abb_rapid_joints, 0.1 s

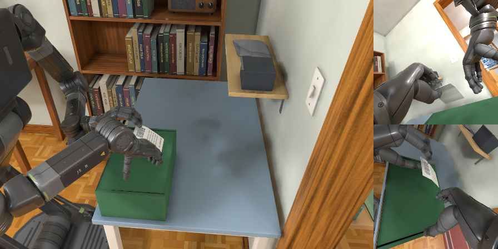R joints 59 39 -67 98 71 -64 -1, 469 -99 947, -10 -4 -99, 58 81 -9, 90, tips 15 -5 124, 21 99 125, 4 100 126, -13 100 122, -28 99 105. L joints 17 21 -69 108 -80 -74 99, 438 34 991, 93 -3 -38, -38 -15 -91, 15, tips 15 -32 124, 21 -63 125, 4 -62 125, -13 -63 121, -27 -65 109. Torso joints 381. Base. Camera 653 -725 1623, -5 78 -62, 100 8 1
T_ROB_R: MoveAbsJ [58.9,38.7,-66.8,97.5,70.7,-63.5,-1.3], vmax, fine, tool0;
T_ROB_R: g_MoveTo 89.8;
T_ROB_R: Set_thumb [14.9,-5.3,124.3];
T_ROB_R: Set_index [21.0,99.4,125.2];
T_ROB_R: Set_middle [4.1,99.6,125.5];
T_ROB_R: Set_ring [-12.7,99.6,121.7];
T_ROB_R: Set_little [-28.4,99.0,105.2];
T_ROB_L: MoveAbsJ [17.3,21.0,-69.5,107.9,-80.5,-74.3,98.7], vmax, fine, tool0;
T_ROB_L: g_MoveTo 15.2;
T_ROB_L: Set_thumb [15.0,-32.1,124.1];
T_ROB_L: Set_index [21.0,-62.5,125.0];
T_ROB_L: Set_middle [4.4,-62.1,125.0];
T_ROB_L: Set_ring [-12.6,-62.6,121.3];
T_ROB_L: Set_little [-27.4,-64.6,108.8];
Set_torso [380.7];
Set_base [0.0,0.0,0.0];

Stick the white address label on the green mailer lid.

T_ROB_R: Set_thumb [14.9,-5.4,124.3];
T_ROB_R: Set_index [21.0,99.5,125.2];
T_ROB_R: Set_middle [4.2,99.6,125.5];
T_ROB_R: Set_ring [-12.7,99.5,121.6];
T_ROB_R: Set_little [-28.3,99.3,105.3];
T_ROB_L: MoveAbsJ [17.0,19.9,-69.9,105.2,-81.7,-74.3,100.6], vmax, fine, tool0;
T_ROB_L: g_MoveTo 15.4;
T_ROB_L: Set_thumb [14.9,-32.2,123.8];
T_ROB_L: Set_index [21.0,-62.6,125.0];
T_ROB_L: Set_ring [-12.6,-62.7,121.3];
T_ROB_L: Set_little [-27.3,-64.6,108.8];
